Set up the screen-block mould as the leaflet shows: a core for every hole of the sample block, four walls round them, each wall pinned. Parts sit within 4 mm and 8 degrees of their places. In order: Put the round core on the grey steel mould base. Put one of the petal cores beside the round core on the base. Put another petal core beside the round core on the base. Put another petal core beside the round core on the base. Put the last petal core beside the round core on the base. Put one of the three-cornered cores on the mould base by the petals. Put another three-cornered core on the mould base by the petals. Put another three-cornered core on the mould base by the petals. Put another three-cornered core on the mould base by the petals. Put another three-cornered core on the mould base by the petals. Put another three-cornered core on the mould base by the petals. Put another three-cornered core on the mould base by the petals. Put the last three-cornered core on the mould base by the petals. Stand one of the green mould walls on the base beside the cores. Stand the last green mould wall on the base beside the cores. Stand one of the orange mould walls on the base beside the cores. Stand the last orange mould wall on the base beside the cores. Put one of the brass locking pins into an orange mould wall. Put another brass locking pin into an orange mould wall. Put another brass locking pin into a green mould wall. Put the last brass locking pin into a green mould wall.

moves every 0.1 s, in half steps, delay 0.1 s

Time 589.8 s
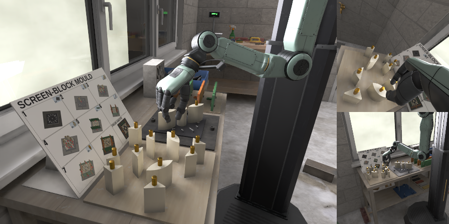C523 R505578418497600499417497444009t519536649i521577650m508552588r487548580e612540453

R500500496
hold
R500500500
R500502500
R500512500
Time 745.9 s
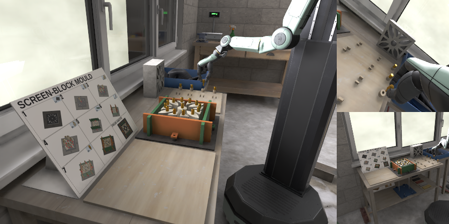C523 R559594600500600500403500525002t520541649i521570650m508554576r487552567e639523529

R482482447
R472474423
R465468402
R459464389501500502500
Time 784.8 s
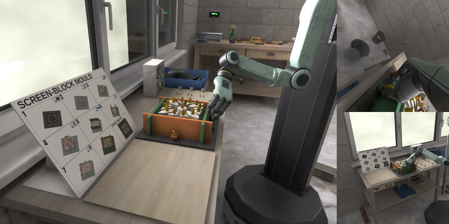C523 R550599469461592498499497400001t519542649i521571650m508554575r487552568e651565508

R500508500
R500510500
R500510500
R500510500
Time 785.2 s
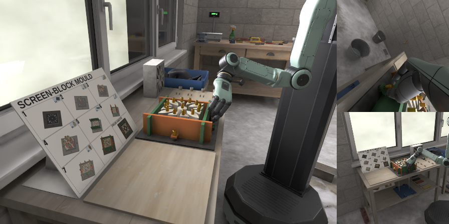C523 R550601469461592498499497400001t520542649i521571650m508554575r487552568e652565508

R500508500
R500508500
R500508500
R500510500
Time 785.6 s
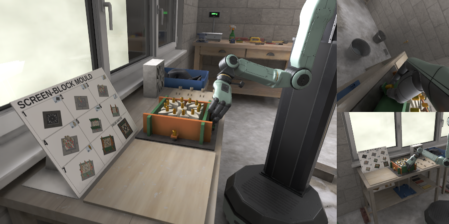C523 R550604469461592498499497400001t520542649i521571650m508554575r487552568e652565508

R500508500
hold
hold
Rt501508498i501492498
R500502500t500503499i500497499
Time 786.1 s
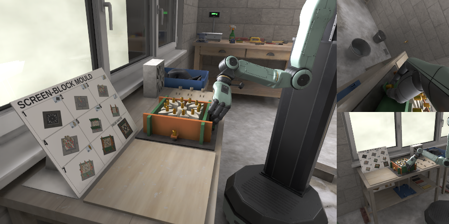C523 R550605469461592498499497400001t520542649i521571650m508554575r487552568e652565508

Rt500499500i500501500
hold
Rt500499500i500501500
R500498500
R500486500t501497500i500503500
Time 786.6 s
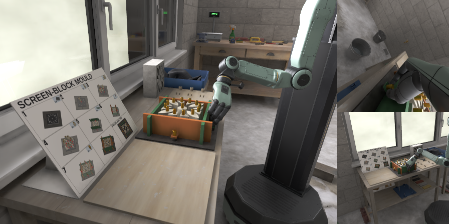C523 R550605469461592498499497400004t519540649i521573650m508554575r487552568e652565508

R500468500t500493500i499506500m500498503r500499503
R500440500t500494500i499505500m500499505r500499506
R500414500t500499500i499500500m500499509r500499506
R500400500501504497500t500498500i500501500m500500508r500499506
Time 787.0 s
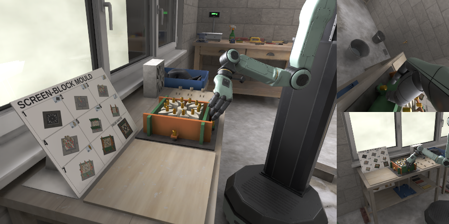C523 R550595469460592498499497400012t519534649i520579650m508552579r487551572e651565508

R496396502499510494500t500499500m500500504r500499505
R485406515500520489500t500495500i499504500m500500503r500498505
R472422536500532485500t500499500i500501500m500500503
R455434563498542481500t500497500i499503500
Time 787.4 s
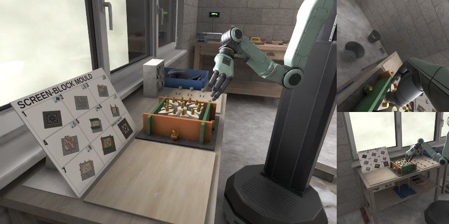C523 R548574471465594502487498401015t519532649i520581650m508552586r487549579e642564507

R439440587495548478500t500499500i500500499m500500503
R431446599492550477500t500496500i499503500
R430450601492552477500t500499500i500501500
R433452598491552480500t500496500i499504500
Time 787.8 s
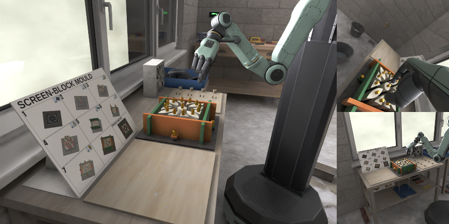C523 R536562491483598507452498412019t519529649i520583650m508552590r487548579e624560510

R437456592490548482500t500499500i500501500
R448464581490540487500t501496500i500504500
R459470563492532491500t501499500i500501500
R472480542496522495500t500496500i499504500
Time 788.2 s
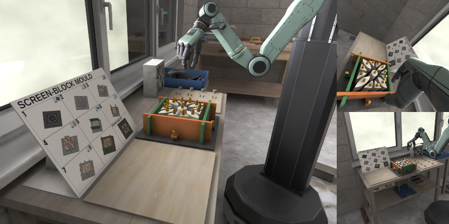C523 R524553510498600502426499433023t519527649i520586650m508552590r487548579e608554518

R484488524499512498500t500494500i500506500
R493496509t500490500i500509500
R499500503500502500500t500489500i500511500
R500500500t500489500i500511500
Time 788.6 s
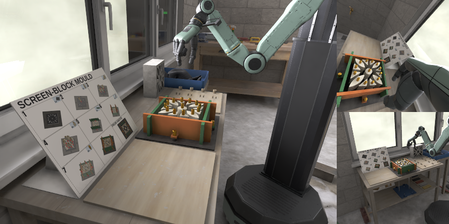C523 R521550514500600500421500439035t519519649i520594650m508552590r487548579e604551521

Rt500489500i500511500
Rt500491500i500508500
hold
hold
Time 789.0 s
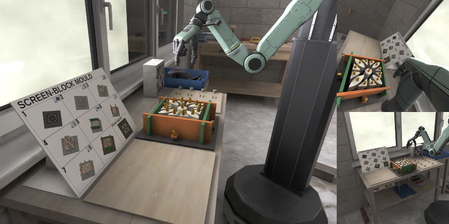C523 R521550514500600500420500439054t519506649i520607650m508552590r487548579e604551521

R501500497
hold
hold
hold
hold
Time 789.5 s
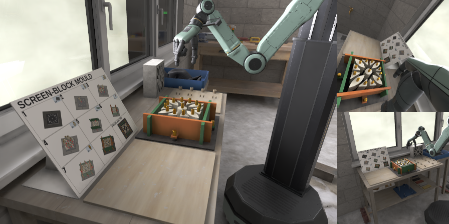C523 R521550514500600500420500439056t519504649i520607650m508552590r487548579e604551521

hold
hold
hold
hold
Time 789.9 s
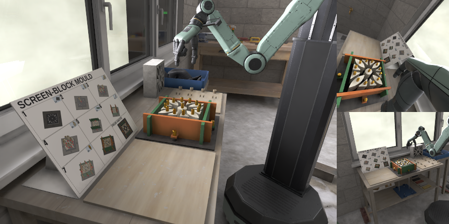C523 R521550514500600500420500439056t519504649i520607650m508552590r487548579e604551521

hold
hold
hold
hold
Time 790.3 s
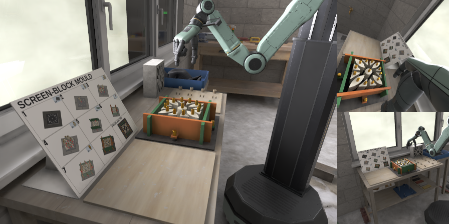C523 R521550514500600500420500439056t519504649i520607650m508552590r487548579e604551521

done
